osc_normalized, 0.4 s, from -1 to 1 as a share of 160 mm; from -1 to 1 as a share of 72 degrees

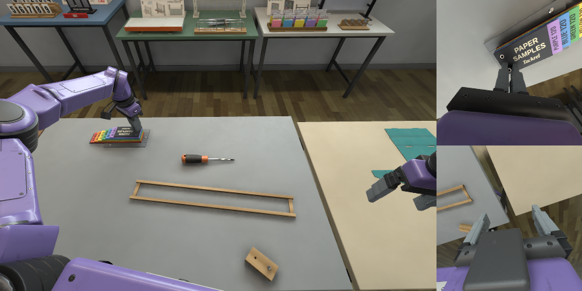R 380 -359 1019, 0 0 -100, 0 -100 0, 94. L 600 447 878, 0 0 -100, 44 90 0, 10. Base. Camera 124 15 1449, 61 12 -79, 19 -98 0

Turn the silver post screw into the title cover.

[0.000, 0.000, 0.000, 0.000, 0.000, 0.000, -1.00, -0.006, -0.001, 0.000, -0.002, -0.001, -0.690, 1.00, 0.000, 0.000, 0.000]
